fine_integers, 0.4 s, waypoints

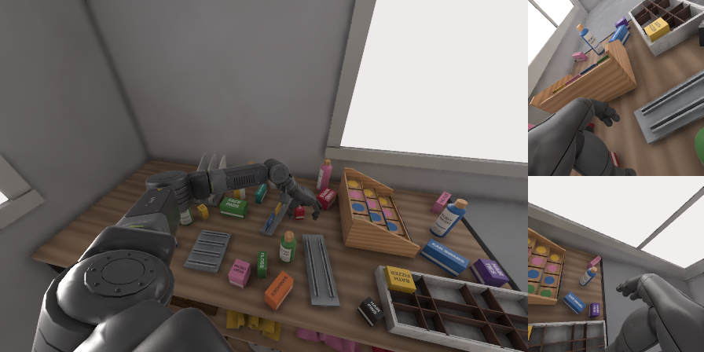R 571 -164 447, 0 0 -100, 100 0 0, 96, tips 15 -12 123, 21 106 124, 4 106 125, -13 107 122, -28 104 102. L 521 287 90, 0 -1 -100, -69 72 0, 73, tips 15 -3 124, 24 -90 126, 7 -91 125, -10 -40 66, -21 -39 60. Base. Head 42 36. Camera 65 60 642, 59 54 -60, 67 -74 -1
57147,-16380,44749,-22211,-22213,-14,9600,1495,-1202,12307,2111,10563,12425,395,10632,12533,-1254,10667,12163,-2815,10435,10223,52137,28650,8961,11693,-29086,106,7286,1525,-255,12432,2428,-9022,12554,659,-9061,12512,-985,-4029,6643,-2097,-3874,5999,0,0,0,7323,6297

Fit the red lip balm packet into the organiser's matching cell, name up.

57183,-16396,44767,-22199,-22206,-30,9600,1492,-1200,12307,2112,10562,12425,393,10631,12533,-1256,10666,12164,-2816,10434,10224,58213,33262,8523,12474,-28802,-2,7336,1533,-236,12429,2424,-9028,12551,655,-9066,12508,-989,-4035,6638,-2073,-3864,6006,3,3,1,7321,6297
